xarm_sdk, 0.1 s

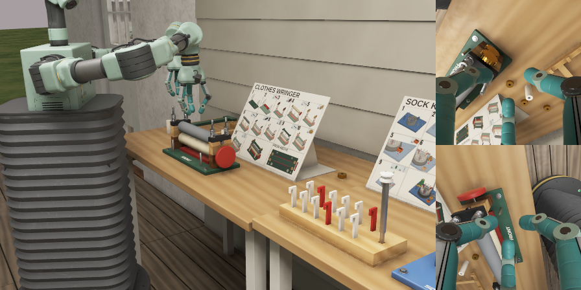R 493 -168 236, 3 0 -100, -97 25 -3, 31, tips 0 -24 146, 21 12 146, -21 11 146. L 423 227 227, 0 -9 -100, -19 98 -9, 45, tips 0 31 147, 26 -15 146, -26 -15 147. Base. Camera 544 -1720 566, 2 96 -28, 100 -3 -3
right.set_servo_cartesian([493.0, -167.5, 235.7, -178.4, 0.1, -104.7])
right.set_gripper_position(187)
right.move_thumb(0.0, -23.5, 146.3)
right.move_index(20.8, 11.9, 146.2)
right.move_middle(-20.6, 11.3, 146.3)
left.set_servo_cartesian([423.1, 226.7, 227.5, -174.7, -1.1, -168.8])
left.set_gripper_position(270)
left.move_thumb(0.0, 30.8, 146.8)
left.move_index(26.4, -15.4, 146.3)
left.move_middle(-26.3, -15.1, 146.6)
base.move(0.0, 0.0, 0.0)

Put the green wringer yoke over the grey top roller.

right.set_servo_cartesian([454.4, -196.5, 238.7, -179.9, -0.2, -104.7])
right.set_gripper_position(190)
right.move_index(20.3, 11.5, 146.2)
right.move_middle(-20.0, 11.1, 146.1)
left.set_servo_cartesian([444.8, 303.2, 198.3, -176.3, -1.0, -164.8])
left.set_gripper_position(306)
left.move_thumb(0.0, 33.8, 146.8)
left.move_index(28.7, -17.0, 146.3)
left.move_middle(-29.3, -17.1, 146.6)
base.move(0.0, 0.1, 0.0)
